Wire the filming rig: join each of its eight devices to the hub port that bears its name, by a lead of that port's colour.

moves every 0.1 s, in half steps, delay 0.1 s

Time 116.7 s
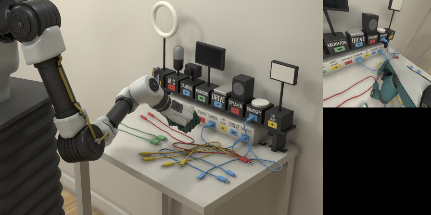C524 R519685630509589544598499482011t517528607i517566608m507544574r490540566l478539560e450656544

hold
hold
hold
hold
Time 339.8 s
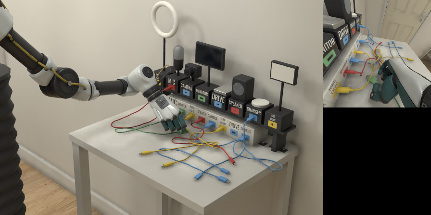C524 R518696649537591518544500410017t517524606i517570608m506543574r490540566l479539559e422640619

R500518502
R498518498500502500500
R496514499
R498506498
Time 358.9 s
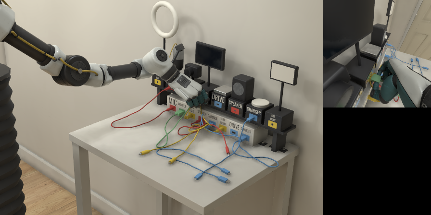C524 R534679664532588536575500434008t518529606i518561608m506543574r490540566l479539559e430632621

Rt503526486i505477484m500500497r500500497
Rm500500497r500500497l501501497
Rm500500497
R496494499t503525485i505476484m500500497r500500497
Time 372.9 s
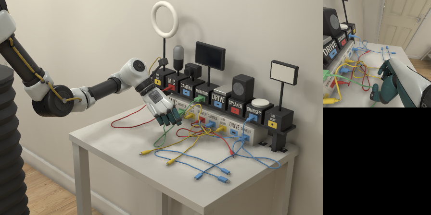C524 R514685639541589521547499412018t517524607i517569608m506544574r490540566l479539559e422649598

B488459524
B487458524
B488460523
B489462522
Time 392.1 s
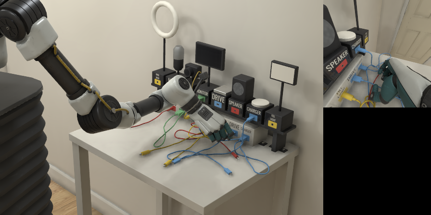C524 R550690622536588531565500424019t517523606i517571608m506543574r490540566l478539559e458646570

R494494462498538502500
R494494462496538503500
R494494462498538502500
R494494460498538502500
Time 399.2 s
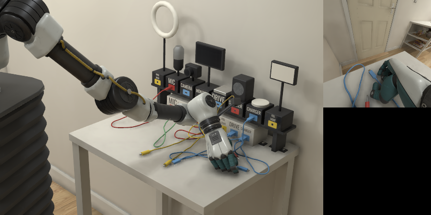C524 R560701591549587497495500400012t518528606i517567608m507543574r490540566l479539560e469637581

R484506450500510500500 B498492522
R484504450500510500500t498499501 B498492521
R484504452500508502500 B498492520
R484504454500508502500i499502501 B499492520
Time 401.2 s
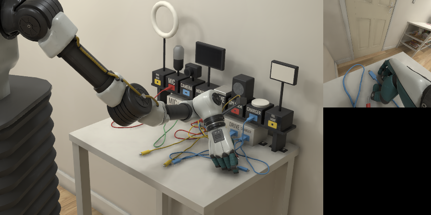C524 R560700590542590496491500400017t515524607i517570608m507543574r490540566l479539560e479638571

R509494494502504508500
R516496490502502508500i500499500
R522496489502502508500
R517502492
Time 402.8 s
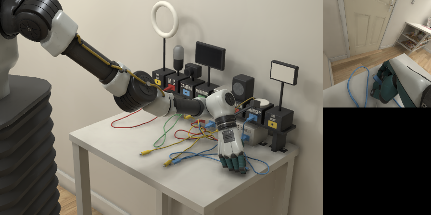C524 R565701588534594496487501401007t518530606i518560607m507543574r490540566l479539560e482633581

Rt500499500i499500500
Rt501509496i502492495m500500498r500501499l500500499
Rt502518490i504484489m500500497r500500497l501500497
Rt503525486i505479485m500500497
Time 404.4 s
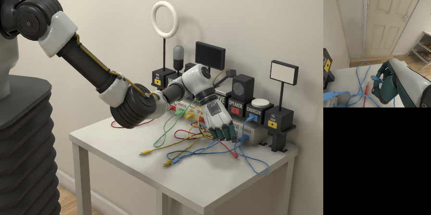C524 R556681605540591508521500402002t518534606i519557608m507544563r490541557l478541551e481636563

R460478572503466495500t502518488i504481486l500501499
R460486572503466493500t501514491i503485489m500501499
R460492574503466493500t501510494i502488493r499501499
R460496572505466493500i502488492
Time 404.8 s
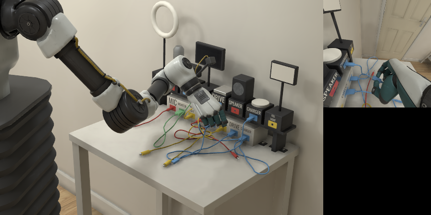C524 R547677621540590520545500411002t518534606i519557608m507545562r490543556l478542550e475642565

R460496574505466495500
R466496572503468495500
R476496570503472495500
R498500560504482497500m500500501
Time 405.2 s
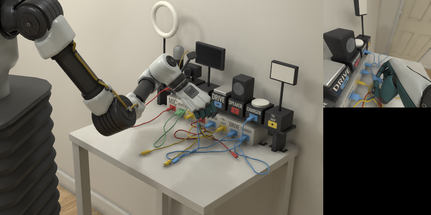C524 R540676637537587531565500424002t518534606i518557608m507546562r490543555l478542550e467647571

R520502549r500500501
R530500537t501512493i503487491
R526498527t501511494i502488492
R513496514
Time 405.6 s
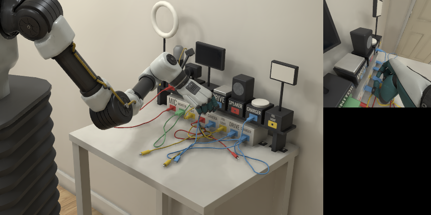C524 R542677648535587535571500430002t518534606i518557608m507546563r490543556l478542550e465647581

hold
hold
Rt504511494i494490493
hold
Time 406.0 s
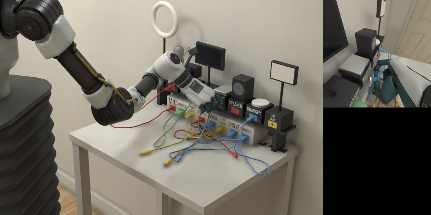C524 R544677650535587536571500430001t515534606i527555607m507546563r490543556l478542550e466646583

hold
hold
hold
hold
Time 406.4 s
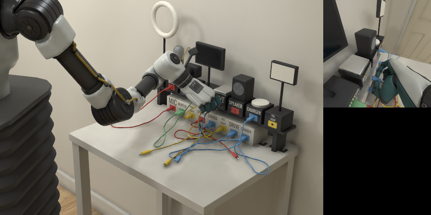C524 R544677650535587536571500430002t517534606i521557608m507546563r490543556l478542550e466646583

hold
hold
R498498500t503511494
R502500502496502503500
R505502503493506506500
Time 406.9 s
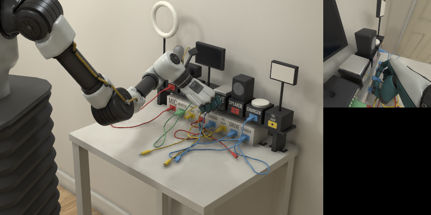C524 R544678650535587535571500430002t518534606i521557608m507546563r490543556l478542550e466646583

R505502503493508507500
R505502503495506507500
R505500505497504505500
R505496505
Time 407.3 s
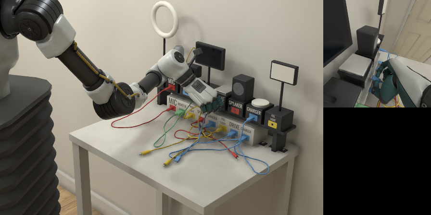C524 R546679650532590530568500426002t518534606i521557608m507546563r490543556l478542550e466644588

R503494505
R503492505
R504488507t504513493i501486491
R503488505t504516491i501484489
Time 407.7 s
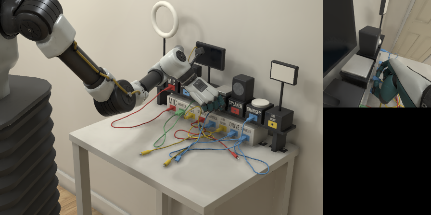C524 R547679651532590529567500426002t518534606i520557608m507546563r490543556l478542550e467642591

R503488505t505519489i503482487
Rt504521486i504480485
Rt505523484i505478483
Rt505524483i506478482
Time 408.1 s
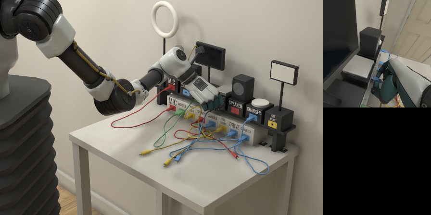C524 R547678652532590529567500426002t518534606i518557608m507546563r490543556l478542550e467642592

R503492505502500498500
R506488511503500495500
R509482514507500494500
R509482514
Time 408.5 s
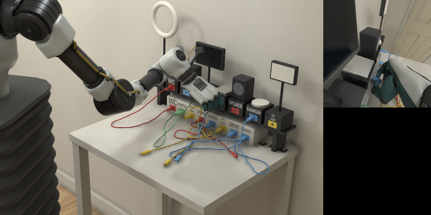C524 R547678652533590530567500426002t518534606i518557608m507546563r490543556l478542550e467642592

hold
hold
hold
hold
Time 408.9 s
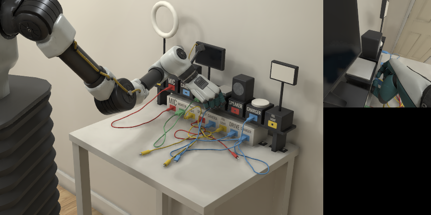C524 R548676653534589532567501426002t521534607i518557608m507546563r490543556l478542550e467642592

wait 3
Rt501524484i505479483
R498496502t500512493i502489493
R498496498t500499500i500499500
Rt500497500i500502500
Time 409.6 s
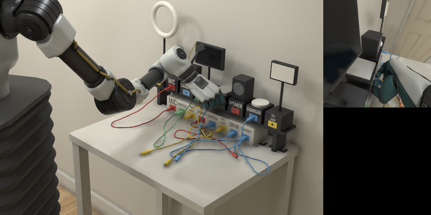C524 R548676653534589532567501426002t521534607i518557608m507546563r490543556l478542550e467642592

R495496497502500498500t500495500i499505500
R485496489505500493500t499493501i499510500m500499503r500498502l501499502
R477500478508500488500t498496500i499508500m500498507r500499503l500499503
R478512474508500490500t497498500i499504500m500498507r500498507l501498506
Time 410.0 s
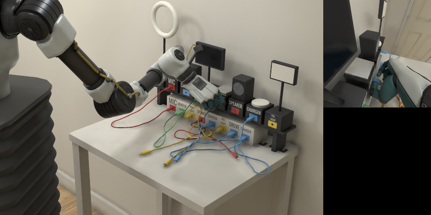C524 R547676652537587534567500426011t520528607i518564608m507545564r490542557l478541551e467643590

R483524479505498493500t498500499i500501500m500499507r500500505l500499504
R491518487m500500505r500499503
Rr500500502l501499503
Rr500500502
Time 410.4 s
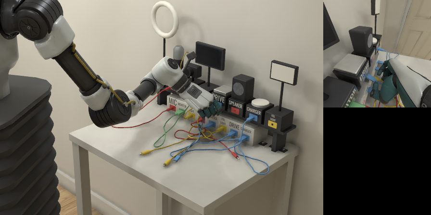C524 R544680649540584537568499427012t518528606i517566608m507543573r490541562l478540556e464647582

Rt499500500r500500502
R496498501502502500500t499505500i500495500r500499502l500500502
R495500503502508498500r500499502
R493504506502514498500t500504500i501495500
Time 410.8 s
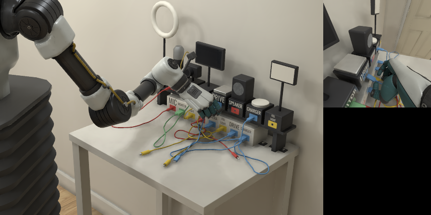C524 R544680649541584537567500426009t517530606i518564608m507544574r490541565l479539559e464647582

R495502505502510498500i501495500
Rt500501500i500495500
Rt500502500i500495500
Rt500503500i500495500
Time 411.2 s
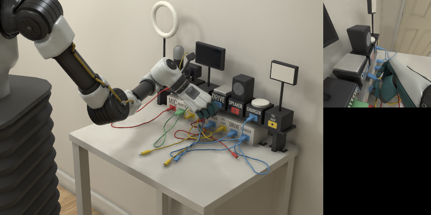C524 R544681650544583535563500422003t517533606i518558608m507544574r490540566l478539560e463647586

Rt500503500i501495500
R498494498t500503500i501495499
R498488498497496505500t501501499i501497498
R502482498492492510500t501506496i501493495m500500498r500500497l501501498
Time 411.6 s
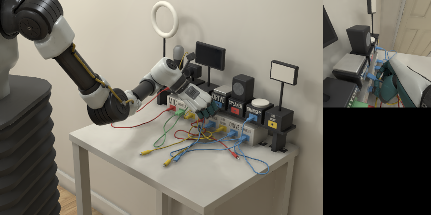C524 R544681649543583535563500422000t517535607i519554609m507544574r490540566l478539560e463647585

R504478497492492510500t501508496i502491495m500500497
R504480499493492507500t501509495i502490494r500500497l501500497
R503484505495494505500t502510495i502489494m500500497r500500497l501500497
R503486514t502512494i500488493m500500497r500500497
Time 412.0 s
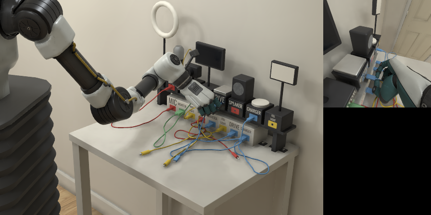C524 R544679648536588532567500426000t518537605i521552607m507544571r490540563l479539557e465646585

R506490517t502513493i502487492m500500497r500500497l500500498
R508492519500500498500t503514492i503486491m500500497r500500497l500500498
R510494516492500489500t503515491i503485490m500500497l500500498
R508494517484498481500m500500497r500501497l500501498
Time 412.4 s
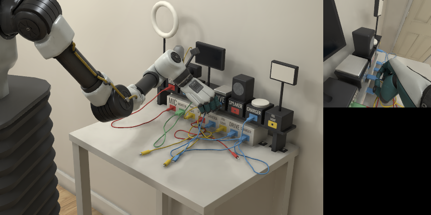C524 R544677648536588530567498426000t516539605i519552607m507544567r490540560l479540554e466645587

R506496517479498476500t503514492m500500497l500501498
R503496516479498478500
R503496516495498495500
R503496514513498512500m500501499r500501499l500501499
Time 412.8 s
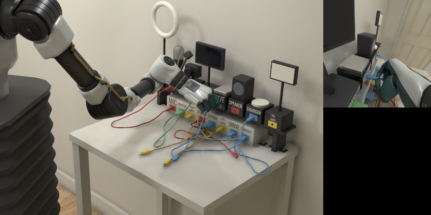C524 R545677649548586518566479428000t516539604i519552607m507544564r490541557l478541552e462645591

R504494511513498512500
hold
Rr499501499
hold
Rt503513493
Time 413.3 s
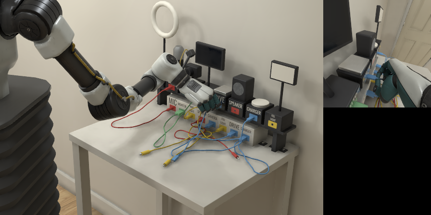C524 R545678649543587524567487426000t516539604i519552607m507545563r490542556l478542551e463645590

R501496506t503508496i502491494m500500502r500500502l500499501
R498494500500500500500t502498501i500504499m499499507r500498506l501497503
R493486493500500500500t501490502i498513500l501498507
R485478487502498502500t501488503i498514501r501498505
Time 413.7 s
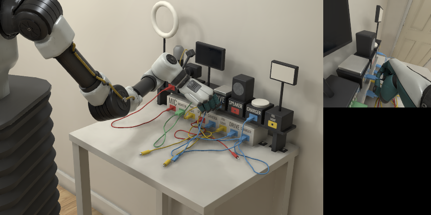C524 R545677649543587524567488426000t517538605i519555607m506544567r490541560l478540553e463646589

R476474474507494507500t500489503i498512501m500500502r501498503
R469480468511490512500t500495500i499504500m500500502r500499503l500500502
R469486470511482512500t500500499m500500504
R473494477508474509500m500500504l500500501
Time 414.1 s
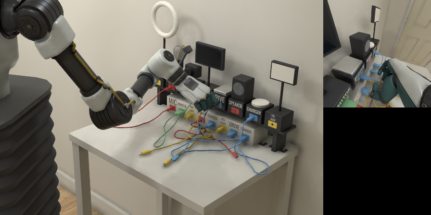C524 R540673644536588531571495430014t517526607i517567608m506544571r490539564l479539559e465647580

R479500488503466505500i500499500r500501501
R485504497501464504500r500501501
R488506500498464502500
R487506499498462500500
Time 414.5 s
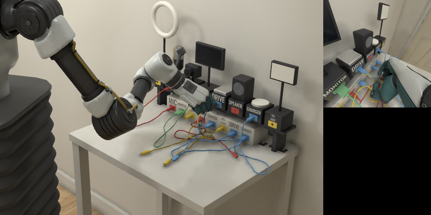C524 R536674642524588541586500449012t517528606i517567608m506543574r490540566l478539559e469646564

R487504499500462500500
R487504499500464500500
R488504500500464500500
R488506500498462500500
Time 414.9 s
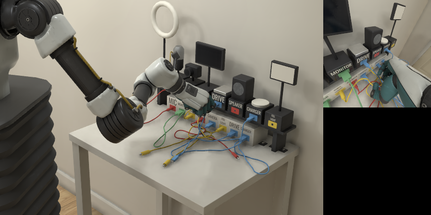C524 R533676642512589545597500474012t517528606i517567608m506543574r490540566l478539559e474641552

R488506500498462500500
R488506500500464500500
R485504499500464500500
R485504499500464500500
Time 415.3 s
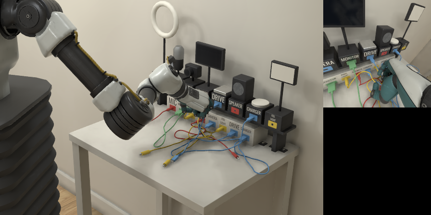C524 R530678642500589546600500501012t517528606i517567608m506543574r490540566l478539559e480634543

R488504500500464500500
R490506500498464500500
R488506500498462500500
R488506500500462500500
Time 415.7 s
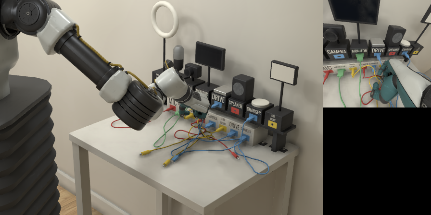C524 R527680642487589543596500528012t517528606i517567608m506543574r490540566l478539559e486624537

R488506502500464500500
R488506502498464500500
R488506500498464498500
R488504500500464498500
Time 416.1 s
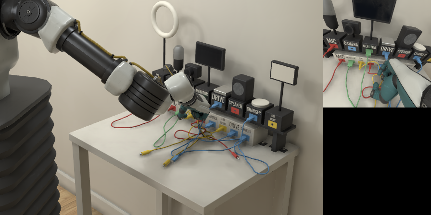C524 R524682642476590537585500553012t517528606i517567608m506543574r490540566l478539559e490617536

R488504500500464500500
R488506500500462500500
R488504500498462498500
R486504503498464498500
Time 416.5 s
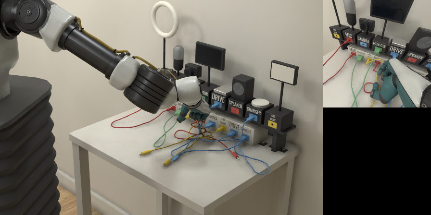C524 R522684641467590530567500574012t517528606i517567608m506543574r490540566l478539559e493613537

R486504501500466498500
R486504501500468500500
R488502500500474500500
R490500502500482500500
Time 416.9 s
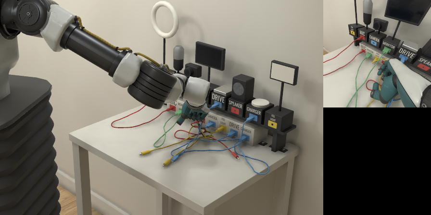C524 R520685641462590521548500588012t517528606i517567608m506543574r490540566l478539559e495612541

R494498501500490500500
hold
R496498499
R496498499498500498500
